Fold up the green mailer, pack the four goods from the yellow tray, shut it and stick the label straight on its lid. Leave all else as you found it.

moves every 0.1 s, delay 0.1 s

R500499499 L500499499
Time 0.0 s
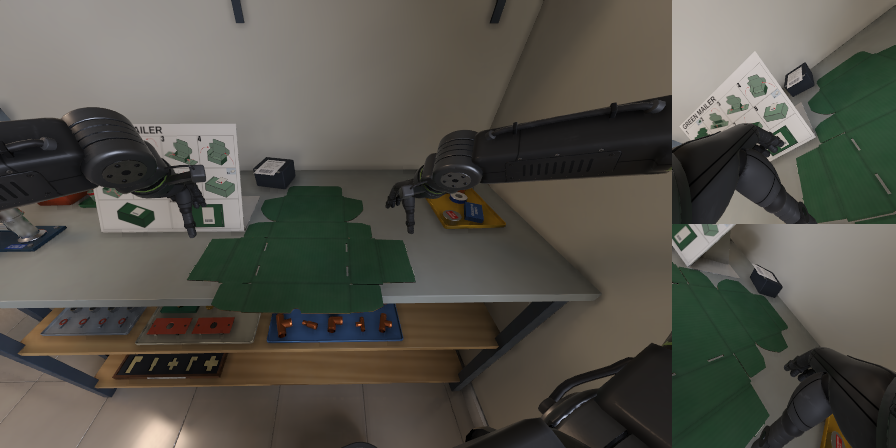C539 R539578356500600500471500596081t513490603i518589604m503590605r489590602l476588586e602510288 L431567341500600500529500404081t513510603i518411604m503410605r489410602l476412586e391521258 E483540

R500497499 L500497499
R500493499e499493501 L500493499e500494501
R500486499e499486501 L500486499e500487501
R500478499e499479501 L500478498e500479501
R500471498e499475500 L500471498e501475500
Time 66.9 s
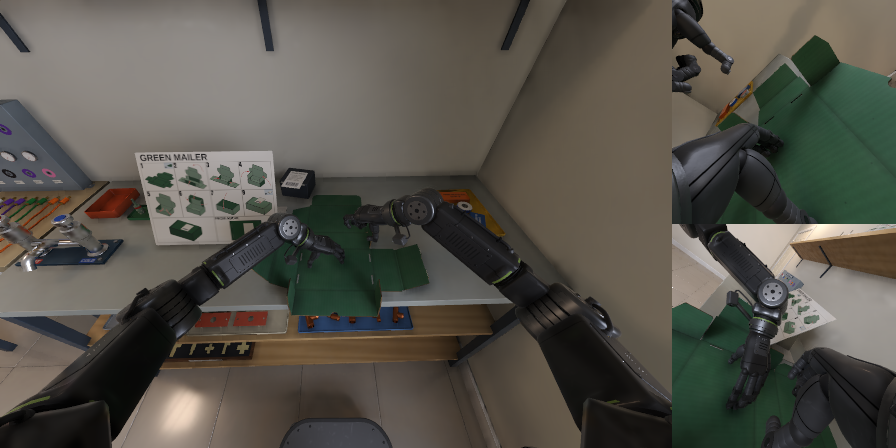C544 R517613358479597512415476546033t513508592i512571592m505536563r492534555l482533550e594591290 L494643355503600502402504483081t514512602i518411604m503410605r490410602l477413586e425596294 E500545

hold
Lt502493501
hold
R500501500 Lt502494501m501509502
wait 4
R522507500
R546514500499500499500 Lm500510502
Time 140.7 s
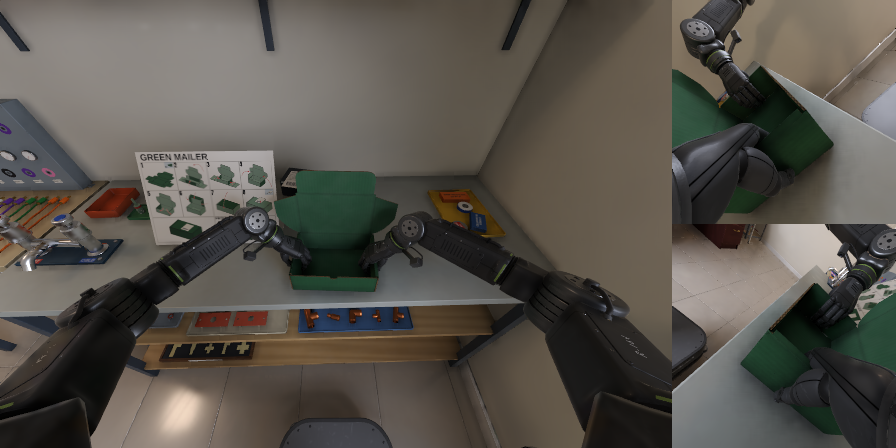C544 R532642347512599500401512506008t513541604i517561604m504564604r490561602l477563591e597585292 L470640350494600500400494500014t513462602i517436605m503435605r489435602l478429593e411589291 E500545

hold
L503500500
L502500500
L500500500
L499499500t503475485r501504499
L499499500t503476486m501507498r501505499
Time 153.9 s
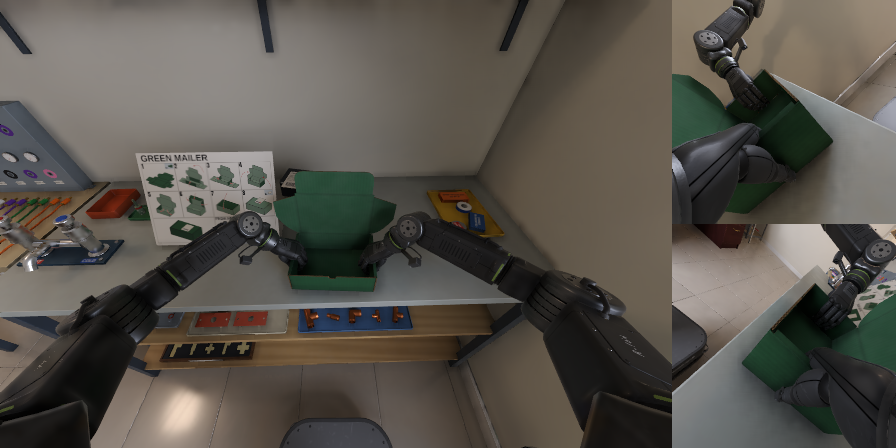C544 R531643348512599500401512506006t512543604i518561604m504562604r490561602l477562591e595586294 L469643351504600502400504500004t512463605i517446604m504445604r489445602l477433592e409592290 E500545

Lr500503499
Lt504471486l500502500
hold
hold
R501507500499500503500t501506498i500498500r500499500 L496513499t502485495i500503499m500501500r500502500
R499505500499500507500t500499500i500499500r500499500 L497510499498500496500t500500499i500500501m500501500r500500501l500499500
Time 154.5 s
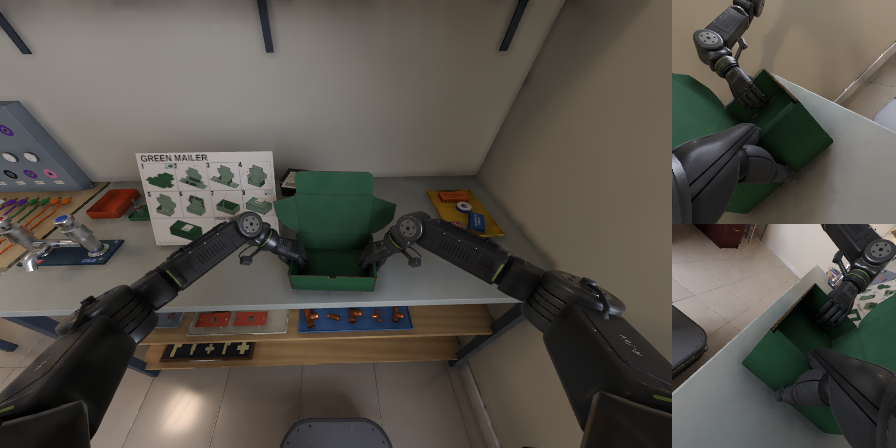C544 R531642348511599500401511506007t512542604i518561604m504562604r490561602l477562591e595586293 L469643351504600502400504500005t512463605i517446604m504445604r489445602l476436592e409592290 E500545

R498502500500500510500i500501500m500501500r500501500l500501500 L498507499t500501500i500499500m500499500r500499500l500498500
R498500500500501512500t500499500i500503500m500502500r500503500l500502500 L499503498t500501500i500498500m500498500r500498500l500497500
R498497500500501513500i500504500m500503500r500504500l500503500 L500499498499500497500t500501500i500497500m500497500r500497499l500497500
R498493500500501513500t500501498i500504500m500504500r500504500l500504500 L501492498499500497500t500501500i500497500m500496500r500496500l500497500
R498477499500500510500t500491498i500509501m500509501r500508500l500508500e508495497 L501476498t501510499i500491501m500491501r500492500l500491500
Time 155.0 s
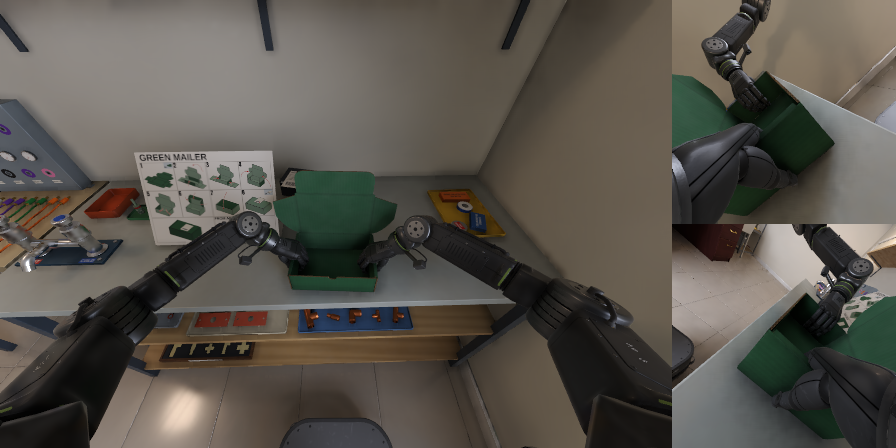C544 R530641347496600500400496506016t512536605i518564604m504565604r490565602l477565592e598588288 L470642349506600501400506500013t512468606i517443605m504442604r489442602l476432592e409592287 E500545

R498461498t500479497i500514501m500514501r500512500l500511500e510485501 L501458498t501519497i500485501m500485501r500489500l501489499
R499447498t500467496i500514501m500515501r500513500l501512499 L500446497t501527495i500481500m500482501r501488500l501489497e488477506
R501444497500501501500t500478499m500508500r500507500l501505499 L498443497500499499500t500518499i500486500r500489499l500492497e485470507
R510447496500504501500t500490501i500503500m500502500r500501500 L491451495500493498500t500508500i500494500m500494500r500494500l500496498e478472499
R520453494500509501500t500501502i500498500m500498500r500498500l500499500 L483462492500486498500i501500500m499500500r500499500l500499499
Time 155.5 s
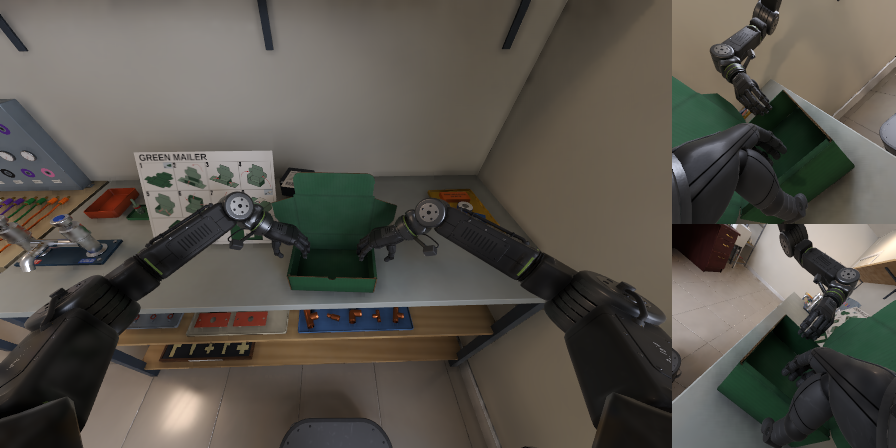C544 R530621346491600501401491507061t513507603i518580606m503581605r490578602l478575591e603580288 L470621349508600501400508498058t513493604i517423605m504423605r489427602l477419589e403582288 E500545

R537462489500516502500t500502501i500497500m500496500r500496500l499500500 L472475486501476496500i500503500m500503500r500503500l500501501
R551468484501522503500i500496500m500496500r500496500 L464484482501469495500t500499500i500504500m500504500l500501501
R561473481501526504500i500496500m500495500r500495500l499499500 L459491479502464494500i500504500m500504500l500501501
R565474480502527504500i500495500m500495500r500496500 L460494479501465495500i500505500m500504500l500503501
R566475481501528504500i500495500m500495500 L472496485501475496500m500504500l500504501
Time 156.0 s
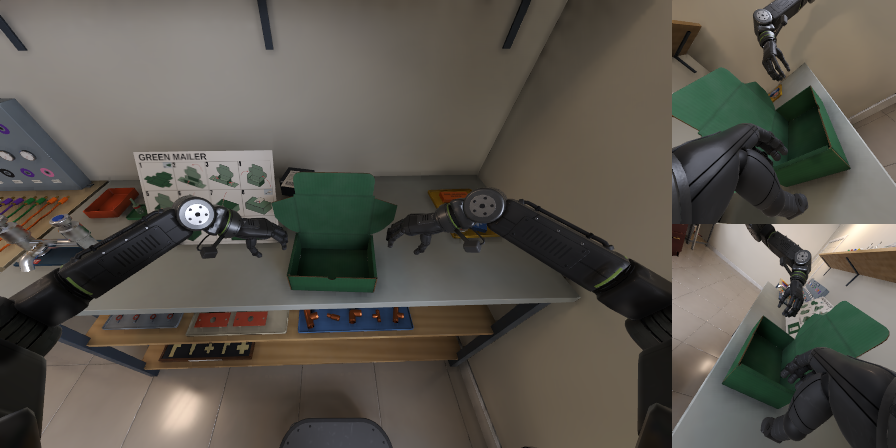C544 R551607341487599506408486538052t512509604i518574606m504575605r490572602l477571593e621570271 L455614343513599508411515456051t513491604i518428605m503428605r489429602l477422591e385576271 E500545

R562476482501526504500i500496500m500496500l500501499 L485498493i500502500l500504501
R543484488500518503500m500497500l499503499 Ll500503501
R522492494500509501500 L499501500l500503500
R506498498500503500500l499503499 Ll500502500
hold
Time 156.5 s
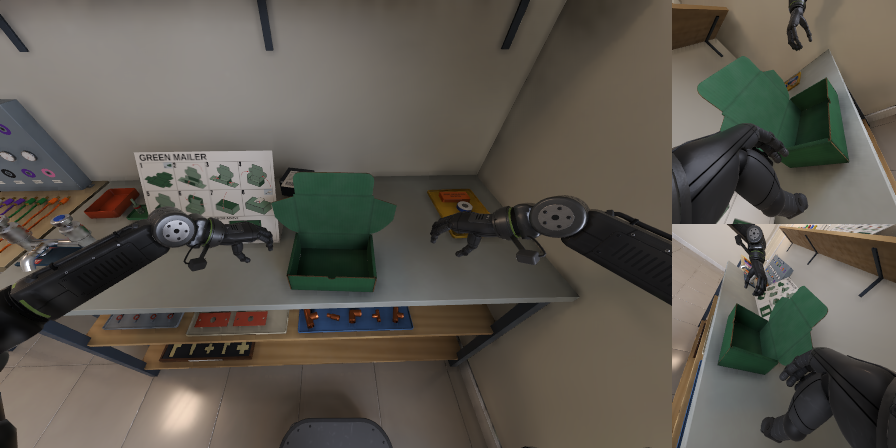C544 R568600337486598510421482559048t513509604i517570606m504570605r490571602l477569593e628560255 L451613341514599510417517446048t513491604i518430605m503430605r489429602l477428592e382574266 E500545

hold
hold
hold
hold
R501501498 L499500498
hold
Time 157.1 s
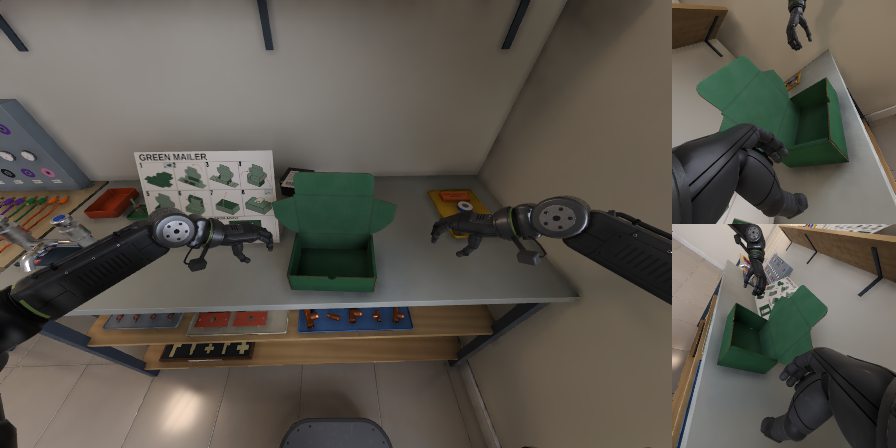C544 R568600337486598510421482559048t513509604i517570606m504570605r490571602l477569593e629560255 L452613341514599510417517447048t513491604i518430605m503430605r489429602l477428592e382574266 E500545

hold
hold
R501500499
hold
hold
